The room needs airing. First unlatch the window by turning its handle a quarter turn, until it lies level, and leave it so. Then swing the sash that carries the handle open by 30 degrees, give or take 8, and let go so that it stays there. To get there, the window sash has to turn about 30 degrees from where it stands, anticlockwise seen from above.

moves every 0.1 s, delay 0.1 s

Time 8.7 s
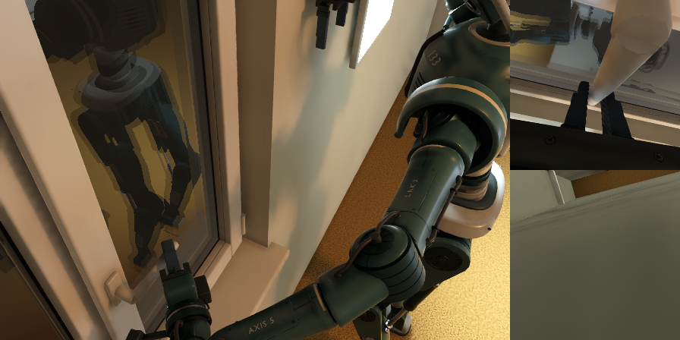C544 R545615480501600500547499588110e593573537 L465656367464502593498400501017e551620335

L531497489501490502500
L533497490501490501500
L535497491500490501500
L536497493500490501500
L536497494500490501500
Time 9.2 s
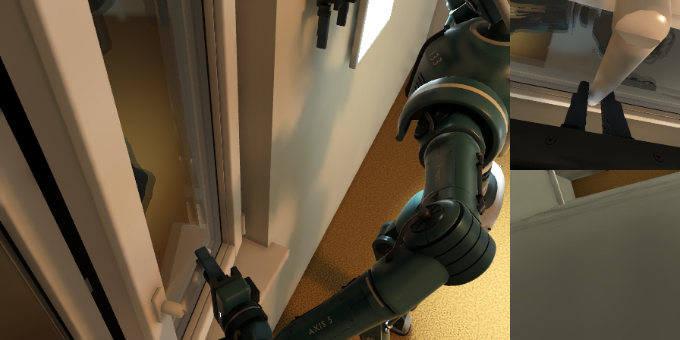C544 R545615480501600500547499588110e593573537 L482656363444500583500400500017e566602332

L536497496500491501500
L534497498500492500500
L531497499500492500500
L526497499500494501500
L521497500500495501500
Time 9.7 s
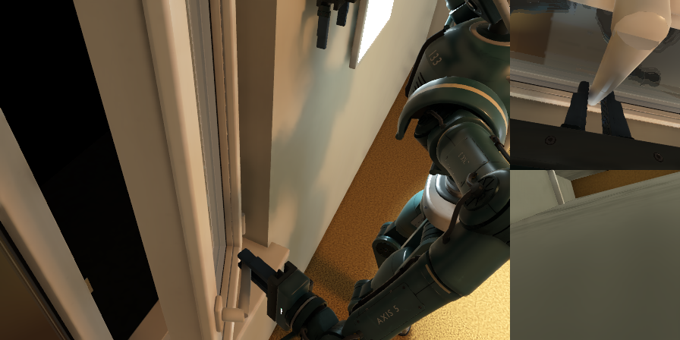C544 R546615480501600500547499588110e593573537 L499656362429501570499400500017e578592332

L514497499500497501500
L509497499500499501500
hold
hold
hold
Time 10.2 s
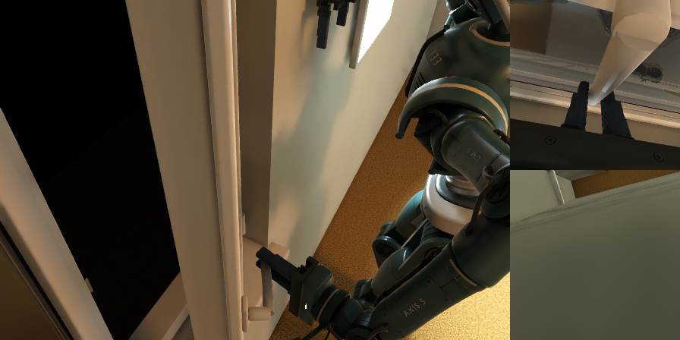C544 R545615480501600500547499588110e593573537 L504656362425501566499400500016e581590333

L503503498500501501540
L503503497500501501540
L503502497500501500540
L502500498500501500540
L504500497500501500540
L508500494500500500540
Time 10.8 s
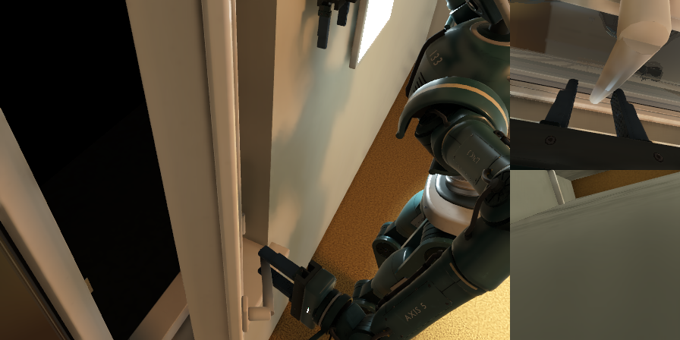C544 R546615480501600500547499588110e593573537 L505657361426500567500400500051e580590333

L513500489500500500540
L518499484500500500540
L523499480500500500537
L526500478
L524500479
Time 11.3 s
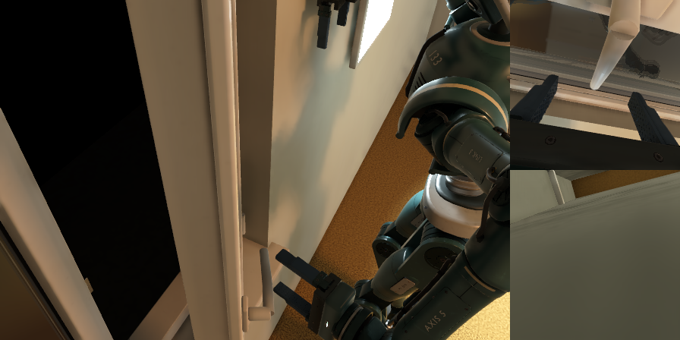C544 R546615480501600500547499588110e593573537 L514657353426500567500400500096e583589333

L520500482
L515500487
L509500492
hold
hold
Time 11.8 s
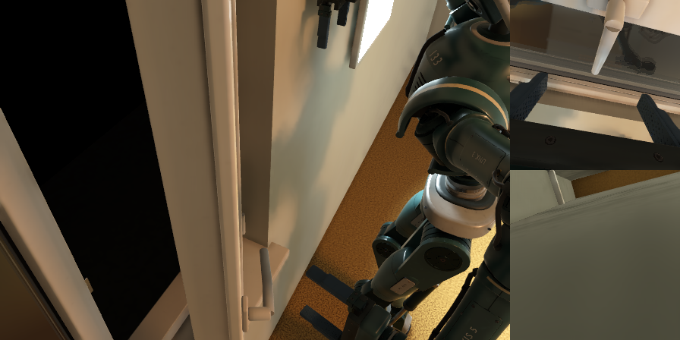C544 R546615480501600500547499588110e593573537 L523657345426500567500400500110e585589333

hold
hold
hold
hold
hold
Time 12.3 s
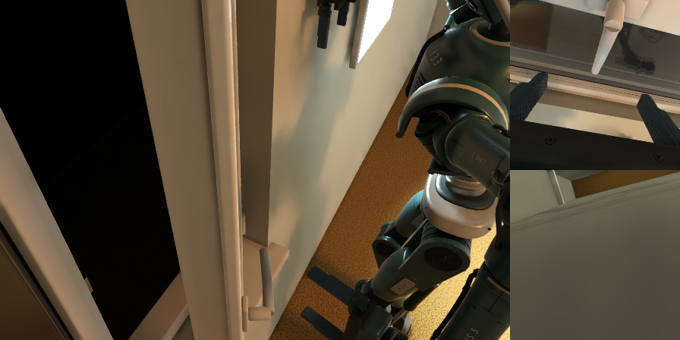C544 R546615480501600500547499588110e593573537 L523657345426500567500400500110e585589333

hold
hold
hold
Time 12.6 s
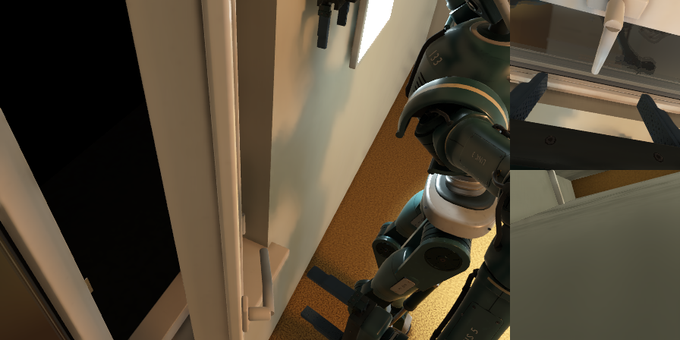C544 R546615480501600500547499588110e593573537 L523657345426500567500400500110e585589333

hold
hold
hold
hold
hold
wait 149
done
